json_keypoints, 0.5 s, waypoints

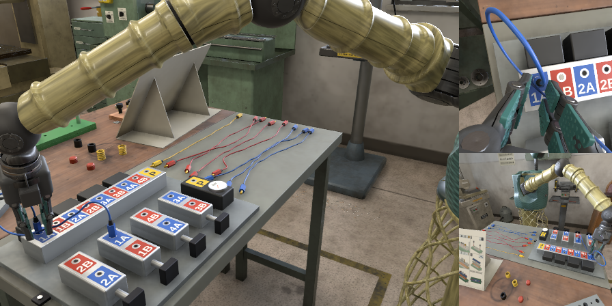R 923 -586 93, -3 -26 -96, -99 13 0, 23. Camera 1036 171 548, -57 -71 -42, -77 63 -1
{"arm": {"points": [927.1, -554.0, 208.8, 944.4, -588.3, 93.1, 901.7, -582.8, 93.1]}}

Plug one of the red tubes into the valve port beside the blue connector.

{"arm": {"points": [927.7, -545.1, 234.1, 944.2, -579.9, 118.5, 902.8, -574.6, 118.6]}}
